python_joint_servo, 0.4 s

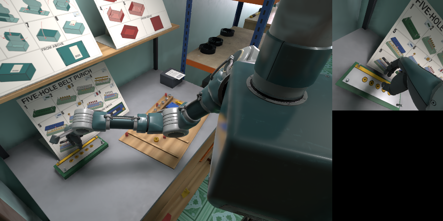R joints 30 14 -28 78 -2 -73 49, 642 -136 71, 1 2 -100, 92 -39 0, 22, tips 15 28 124, 23 65 126, 7 66 126, -10 40 66, -22 39 59. Torso joints 813. Base. Camera 141 264 736, 20 -73 -66, -96 -29 3
arm.servo_j([0.518, 0.236, -0.497, 1.370, -0.035, -1.274, 0.862])
arm.gripper.move(0.022)
arm.move_thumb(0.015, 0.028, 0.124)
arm.move_index(0.023, 0.065, 0.126)
arm.move_middle(0.007, 0.066, 0.126)
arm.move_ring(-0.010, 0.040, 0.066)
arm.move_little(-0.022, 0.039, 0.059)
torso.move(0.813)
base.move(0.000, 0.000, 0.000)

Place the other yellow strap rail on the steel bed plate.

arm.servo_j([0.354, 0.356, -0.396, 1.634, -0.066, -1.438, 0.986])
arm.gripper.move(0.023)
arm.move_ring(-0.010, 0.040, 0.065)
arm.move_little(-0.021, 0.039, 0.059)
